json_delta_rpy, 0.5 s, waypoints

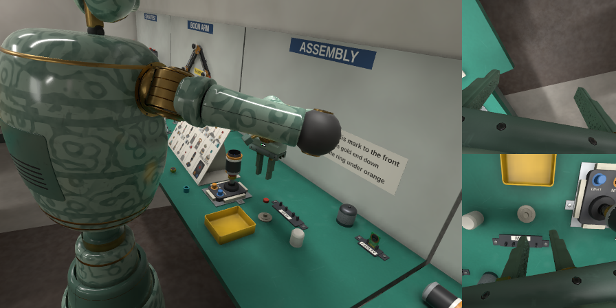R 346 -363 162, -1 0 -100, 24 97 0, 31. L 401 400 180, 0 1 -100, -42 91 0, 110. Base. Camera -435 -657 623, 79 43 -44, 50 -86 8

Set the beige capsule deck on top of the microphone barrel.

{"right": {"position": {"x": -13.1, "y": -32.5, "z": -105.0}, "rotation": {"roll": -0.1, "pitch": 0.1, "yaw": -15.6}}, "left": {"position": {"x": 0.1, "y": -0.2, "z": 0.1}}, "base": {"forward": -0.1, "left": 0.1, "turn_left": 0.0}}
